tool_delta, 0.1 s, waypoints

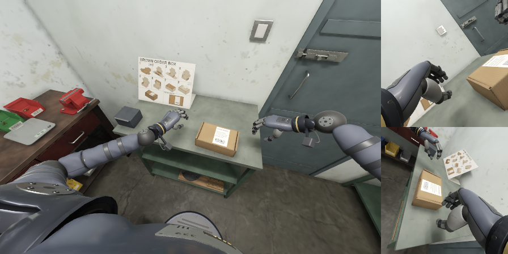R 323 473 346, -12 99 11, -75 -16 64, 40, tips 15 19 124, 21 74 125, 4 75 125, -12 75 122, -28 77 109. L -37 499 456, 46 71 53, -46 70 -54, 30, tips 15 -24 124, 21 -69 126, 4 -69 125, -12 -69 122, -27 -72 109. Base. Head 15 50. Camera 1475, 0 77 64, 100 0 0

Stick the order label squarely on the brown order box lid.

R498499500499500500501t499500500i500499500m500500501r500500500l500500500 L500500500501499500501t500500500i499500501m500501500r500500500l500500500 B500500500 E499500
